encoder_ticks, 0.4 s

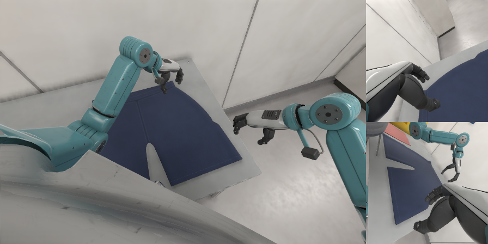R joints 39 24 -39 106 63 -84 -32, 418 -61 138, 0 0 -100, 13 99 0, 62, tips 15 10 125, 21 86 126, 4 88 125. L joints 24 21 -4 105 29 -85 -6, 514 266 131, -1 0 -100, -95 30 0, 60, tips 15 -11 125, 21 -84 125, 4 -87 125. Torso joints 361. Base. Head 25 58. Camera 113 29 603, 48 22 -85, 42 -91 0
2488,2318,1601,3251,2760,1097,1682,62,15,10,125,21,86,126,4,88,125,2323,2288,1999,3241,2382,1085,1984,60,15,-11,125,21,-84,125,4,-87,125,361,0,0,2048,2332,2708

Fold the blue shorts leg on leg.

2521,2292,1559,3148,2841,1079,1483,56,15,11,124,21,85,125,4,84,125,2369,2300,1995,3128,2426,1141,1904,57,15,-12,125,21,-82,126,4,-85,125,361,0,0,2048,2333,2708
